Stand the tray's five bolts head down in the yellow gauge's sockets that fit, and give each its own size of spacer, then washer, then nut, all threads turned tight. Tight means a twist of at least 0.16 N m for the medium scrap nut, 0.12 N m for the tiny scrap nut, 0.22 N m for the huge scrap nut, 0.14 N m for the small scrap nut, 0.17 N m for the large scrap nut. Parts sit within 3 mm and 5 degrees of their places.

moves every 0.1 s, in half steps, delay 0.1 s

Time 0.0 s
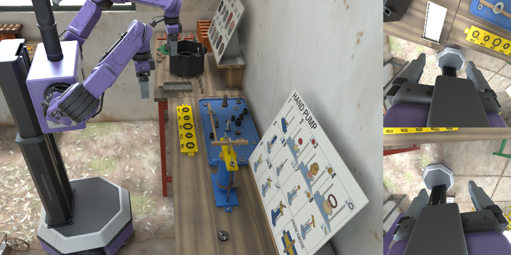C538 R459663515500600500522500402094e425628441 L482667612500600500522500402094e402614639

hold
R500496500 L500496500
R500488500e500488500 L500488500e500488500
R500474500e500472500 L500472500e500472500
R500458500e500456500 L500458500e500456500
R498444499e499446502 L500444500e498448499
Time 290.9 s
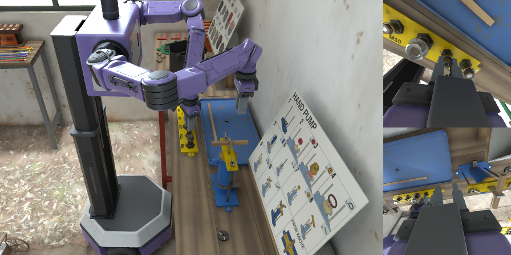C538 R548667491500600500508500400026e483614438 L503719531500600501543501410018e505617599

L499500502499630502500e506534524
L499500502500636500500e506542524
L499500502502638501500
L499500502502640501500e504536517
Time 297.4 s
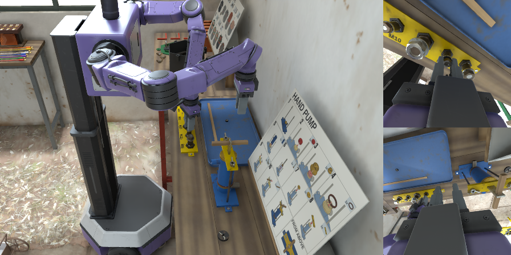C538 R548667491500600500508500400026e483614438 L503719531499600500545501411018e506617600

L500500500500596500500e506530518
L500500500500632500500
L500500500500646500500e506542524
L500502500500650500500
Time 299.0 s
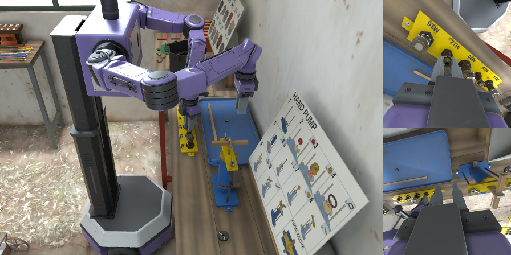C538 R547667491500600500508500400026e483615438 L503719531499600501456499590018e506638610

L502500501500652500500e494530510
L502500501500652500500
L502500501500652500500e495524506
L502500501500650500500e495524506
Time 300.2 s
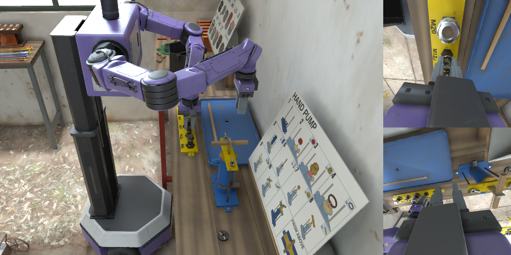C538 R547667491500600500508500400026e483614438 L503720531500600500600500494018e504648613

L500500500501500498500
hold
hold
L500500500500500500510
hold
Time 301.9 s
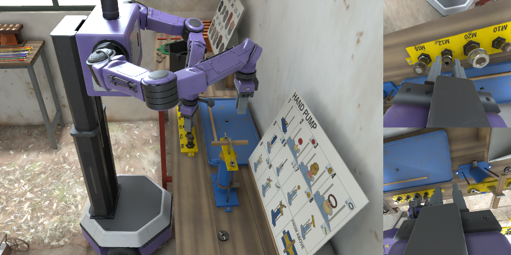C538 R548667491500600500508500400026e483614438 L503720531500600500523500597028e506642611

L500500500501348498500
L500498500501348498500e503476490
L499500502500348500500
L500500500500348500500e502478494
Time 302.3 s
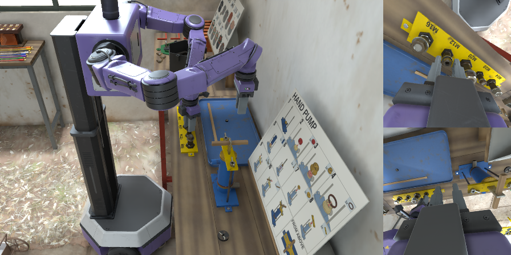C538 R548667491500600500508500400026e483614438 L503720531500600501441500580028e506637610

L500500500500348500500
L500500500500348500500e502472488
L500500500500350500500
L500500500500350500500e502466486
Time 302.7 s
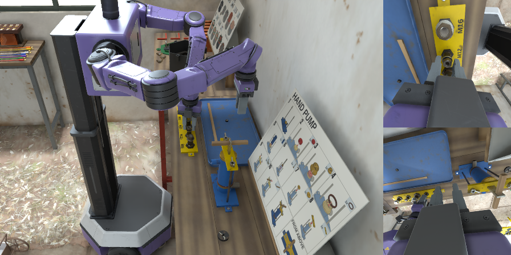C538 R548667491500600500508500400026e483614438 L503720531500600500400500506028e507633608

L500498500501348498500e500466484
L499498502500348500500
L500498500500348500500e499468483
L500500500500348500500
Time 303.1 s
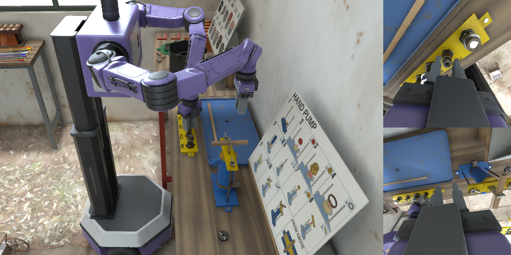C538 R548667491500600500508500400026e483615438 L503720531500600501431501427028e507627605

L500500500500350500500e496464480
L500500500500350500500e494462479
L500500500500374500500
L500498500500420500500
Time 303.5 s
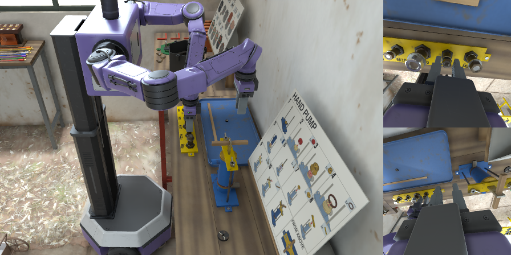C538 R547667491500600500508500400026e483615438 L503720531500600500500500400028e506621602

L499500502500464500472
L499500502e500500500
Le502506504
hold
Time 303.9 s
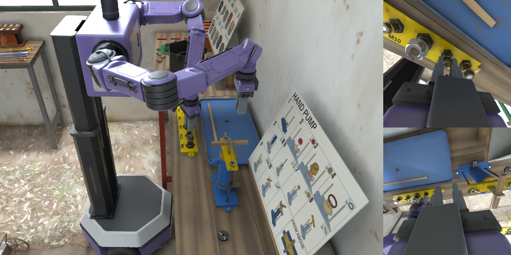C538 R548667491500600500508500400026e483615438 L503720531500600500545501411018e506618600

L500500500500526500500
L500500500500572500500e504518514
L500500500500616500500e506534521
L500500500500640500500
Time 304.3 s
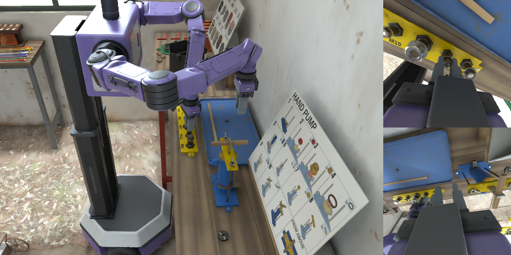C538 R548667491500600500508500400026e483614438 L503720531500600500532500405018e506619601

L500500500500650500500e505538522
L499500502500652500500e502538520
L499500502500652500500
L499500502502650501500e501536514
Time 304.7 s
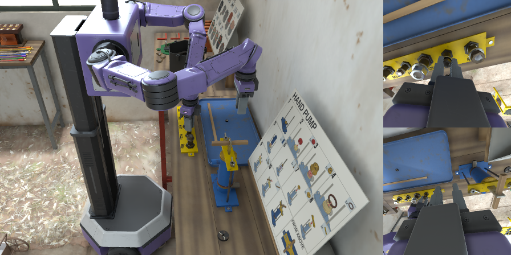C538 R548667491500600500508500400026e483615438 L503720531500600500452500412018e507626605

L500500503502650501500
L500500503502652501500e499538517
L500500503500652500500
L502500501500652500500e497534513
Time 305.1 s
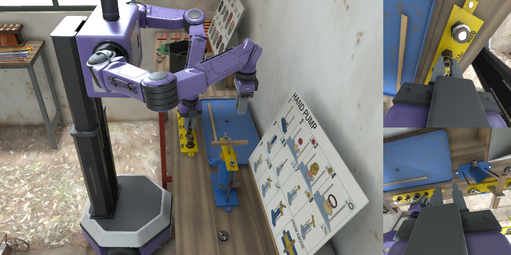C538 R548667491500600500508500400026e482615438 L503720530500600500402500480018e507631607

L502500501500652500500
L502500501501652498500e497532510
L502500501501652498500
L502500501500650500500e495532509
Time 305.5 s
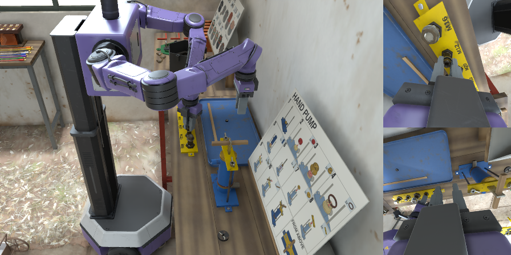C538 R547667491500600500508500400026e483614438 L503720531499600500416499554018e507636609

L502500501500650500500
L502500501500650500500e495528509
L502500501498652499500
L502500501498652499500e495524509
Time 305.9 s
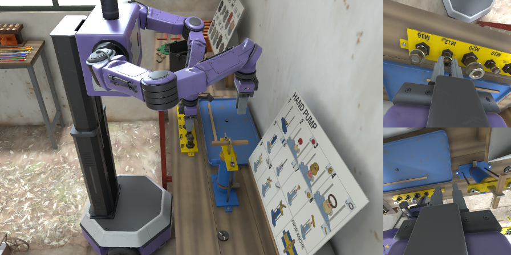C538 R547667491500600500508500400026e483614438 L503720531499600501486499599018e506641611

L502500501498652499500e494526508
L502500501500652500500
L503500500500652500500e493524505
L503500500500652500500
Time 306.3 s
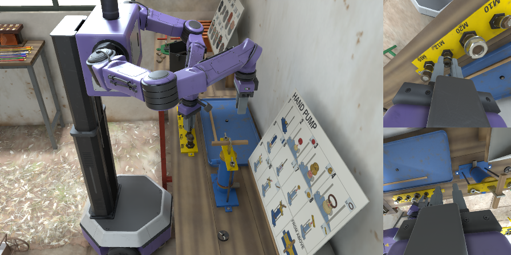C538 R548667491500600500508500400026e483614438 L503720531500600500575500566018e505645612

L503500500500626500500e493522505
L500500500498578499500
hold
hold
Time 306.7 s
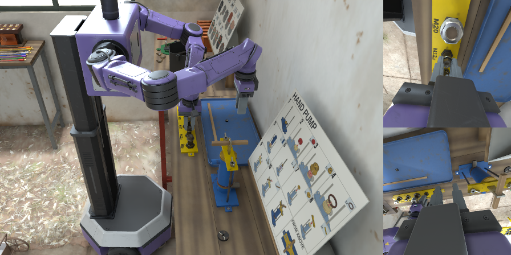C538 R547667491500600500508500400026e483614438 L503720531499600501600501498018e504648613

L501500498500502500500
hold
hold
L500500500498500499510
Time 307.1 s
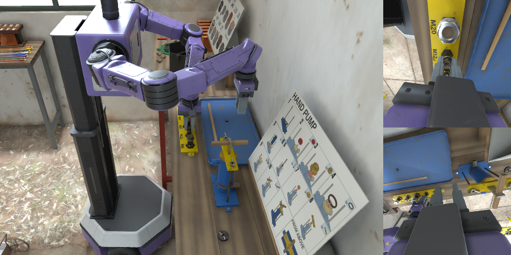C538 R547667491500600500508500400026e483614438 L503720531499600501600501494018e504649613

hold
hold
L500500500
L500500500500492500500
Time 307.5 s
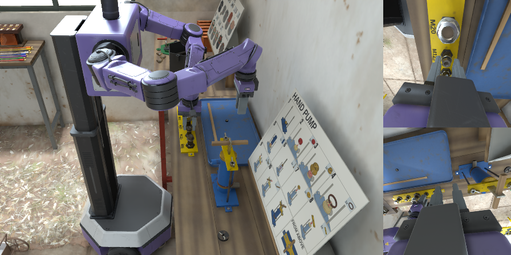C538 R548667491500600500508500400026e483614438 L503720531500600500600500494028e504649613

L500500500500452500500
L500500500500406500500e504488495
L500500500500370500500
L500500500500354500500e505482494
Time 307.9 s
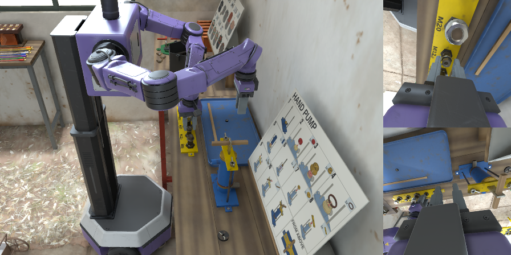C538 R548667491500600500508500400026e483614438 L503720531500600500597500525028e504647613

L500498500501350498500e506476492
L499498502500348500500e505480494
L500498500500348500500
L499500502500348500500e505476494
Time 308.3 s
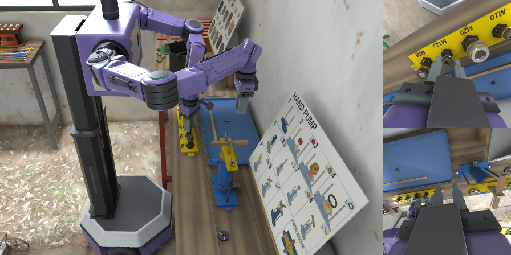C538 R548667491500600500508500400026e483614438 L503720531500600500553500585028e505644612

L500500500500350500500
L500500500500350500500e504480493
L500500500500348500500
L500500500500348500500e503478490
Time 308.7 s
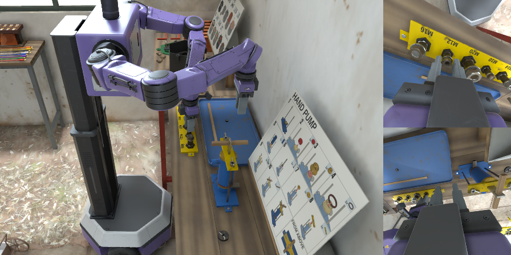C538 R548667491500600500508500400026e483614438 L503720531500600500470500595028e506639611

L500500500500348500500
L500500500500348500500e503472490
L499498502500348500500e502474488
L499498502500350500500
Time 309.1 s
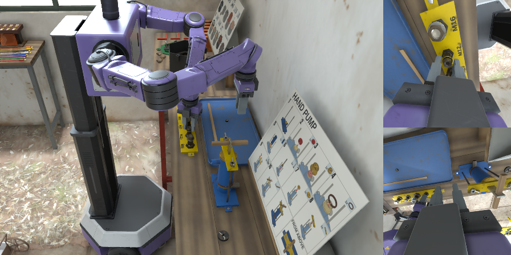C538 R548667491500600500508500400026e483614438 L503720531500600500404500527028e507635609

L499498502500350500500e501470483
L500500500500350500500e501468483
L500500500500348500500e501468483
L500498500500348500500e499466483
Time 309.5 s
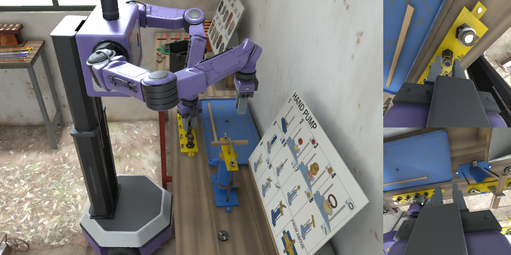C538 R547668491500600500508500400026e483615438 L503720531500600500417500444028e507630607

L500500500500348500500e497466482
L500500500500348500500e497468482
L500500500500348500500
L500498500500356500500e496464480
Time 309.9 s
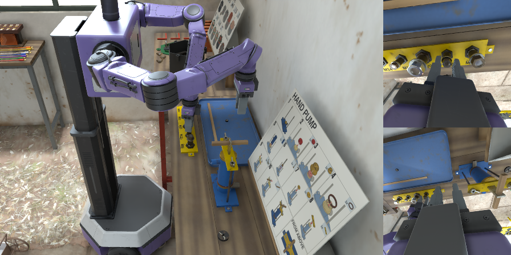C538 R548667491500600500508500400026e483615438 L503720531500600501490501401028e507624604

L500500500500398500500
L500500500500444500472
hold
hold
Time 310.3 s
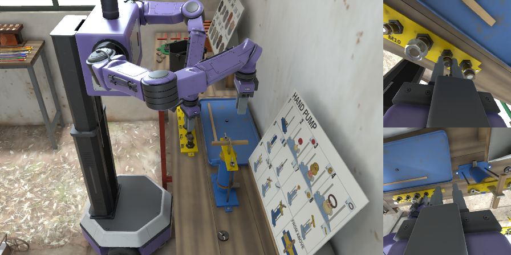C538 R548667491500600500508500400026e483614438 L503720531500600501544501410018e506619601

hold
L500500500500508500500
L500500500500550500500
L500500500500596500500e504526517
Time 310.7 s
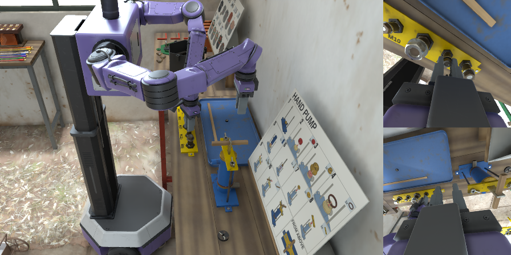C538 R548667491500600500508500400026e483614438 L503720531500600501544501410018e506619601

L500500500500632500500
L500500500500646500500e505538525
L500500503500650500500e505538522
L500500503500650500500
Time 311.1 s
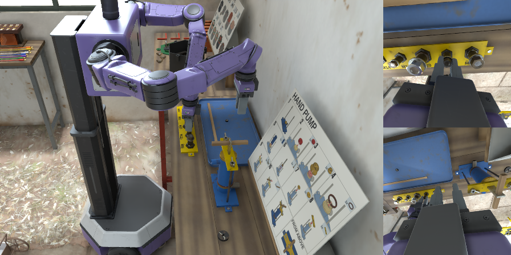C538 R548667491500600500508500400026e483614438 L503720530500600500472500404018e507624603

L502500501500650500500e501538517
L502500501500652500500
L502500501500652500500e500534513
L502500501500652500500e498534514
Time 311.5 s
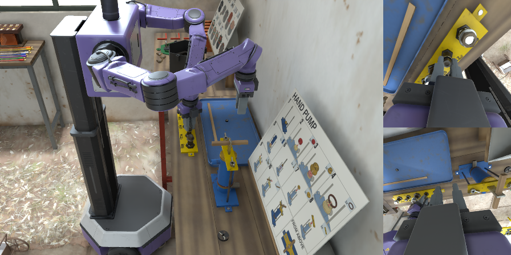C538 R547667491500600500508500400026e482615438 L503720531500600500409500460018e507630607

L502500501501652498500
L502500501501652498500e497532510
L502500501500652500500
L502500501500650500500e495534512
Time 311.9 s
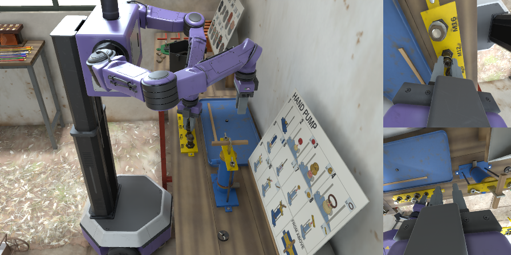C538 R547667491500600500508500400026e483615438 L503720531500600500410500544018e507635609

L500500500500650500500
L500502500500650500500e495530509
L502500501500652500500
L502500501500652500500e494530510
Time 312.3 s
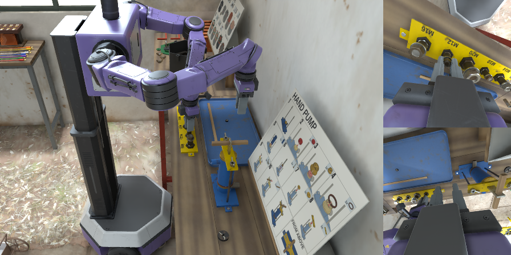C538 R548667491500600500508500400026e483614438 L503720531500600501465499594018e506640610

L502500501500652500500
L502500501498652499500e494526508
L502500501498652499500e494524508
L502500501500652500500
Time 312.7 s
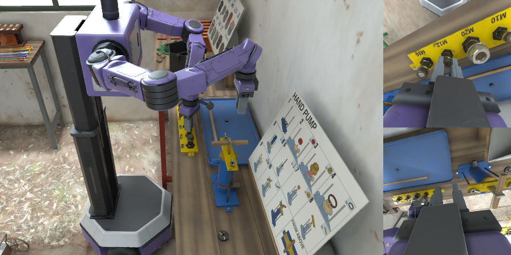C538 R547667491500600500508500400026e483614438 L503720531500600500559500581018e505644611

L502500501500652500500e493524505
L502500501500644500500
L502500501500602500500
L502500501500556500500
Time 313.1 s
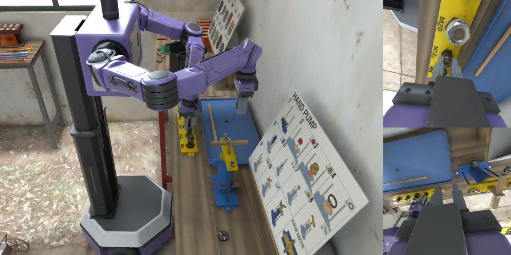C538 R547667491500600500508500400026e483614438 L503720531500600500600500509018e504648613

hold
hold
hold
hold
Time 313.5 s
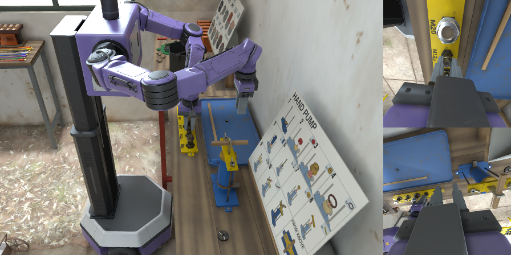C538 R547667491500600500508500400026e483614438 L503720531499600500600501493018e504648613

L500500500501498498510
hold
hold
hold
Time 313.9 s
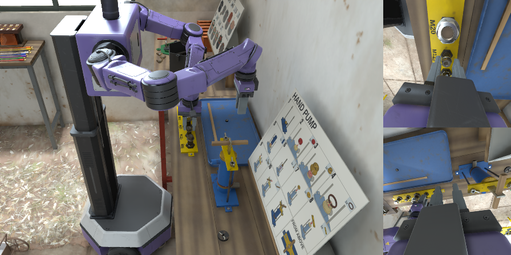C538 R548667491500600500508500400026e483614438 L503720531500600501600500494028e504648612

L500500500500474500500e500500503
L500500500498428499500e502496501
L500500500498384499500e503490500
L500500500500360500500
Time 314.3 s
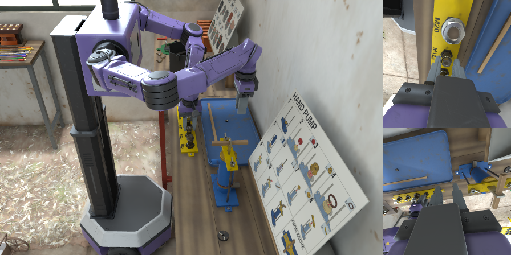C538 R548667491500600500508500400026e483615438 L503720531500600501599500516028e504648612

L499500502500352500500e505480497
L500500500500350500500
L500500500500348500500e505480494
L500500500500348500500e505478494
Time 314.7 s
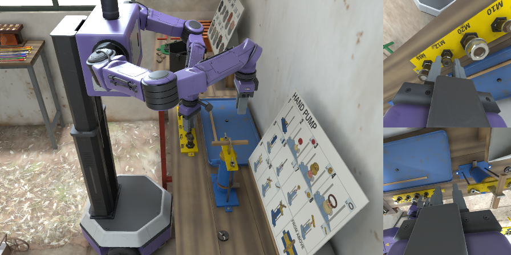C538 R548667491500600500508500400026e483614438 L503720531500600500562500578028e505645612

L499500502500348500500e504482495
L500500500501348498500
L500500500501348498500e505474491
L500500500500348500500
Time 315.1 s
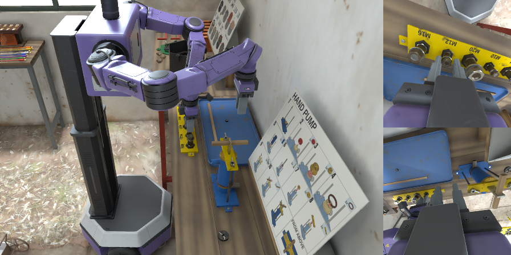C538 R548667491500600500508500400026e483614438 L503721531500600500469500595028e506641611

L500500500500350500500e504476493
L500498500500350500500e503472490
L499500502500348500500e502478491
L500500500500348500500
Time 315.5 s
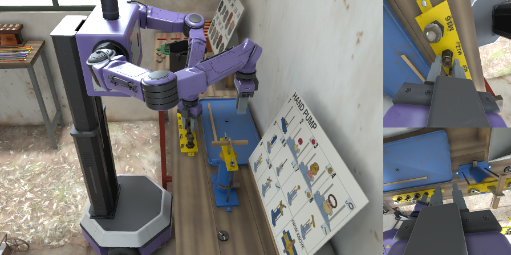C538 R548667491500600500508500400026e483614438 L503720531500600500408500538028e507636609

L500500500500348500500e502472488
L500500500500350500500
L499500502500348500500e500470487
L500500500500348500500
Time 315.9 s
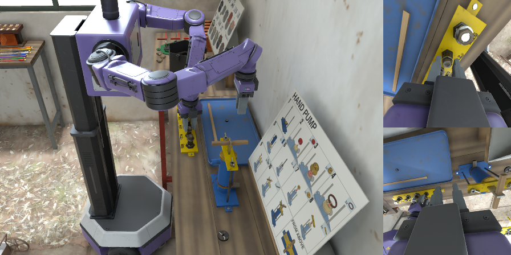C538 R548667491500600500508500400026e483614438 L503721531500600500411500453028e507631607

L500500500500348500500e500468484
Re500504500 L500500500500348500500e499468483
L500500500500350500500
L500498500500350500500e496462480
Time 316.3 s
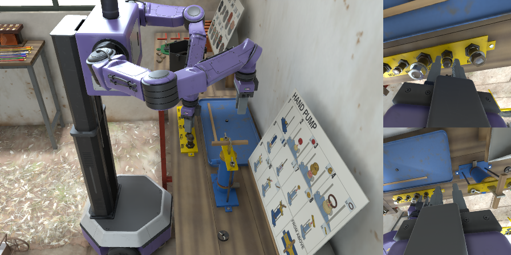C538 R547667491500600500508500400026e483614438 L503721531500600500479500402028e507626604

L500498500500376500500
L499498502500420500500
L499500502500464500472
L499500502
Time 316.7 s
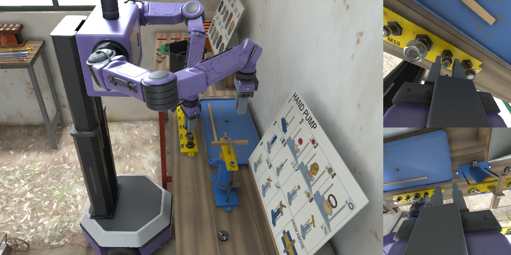C538 R548667491500600500508500400026e483615438 L503720531500600500543500410028e506620601

Le502508504
hold
hold
hold
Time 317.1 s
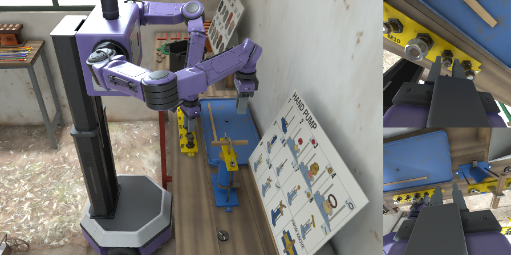C538 R548667491500600500508500400026e483614438 L503721531500600500545501410028e506620601

hold
hold
L500500500500524500500
L500500500500568500500e502516510
L500500500500608500500
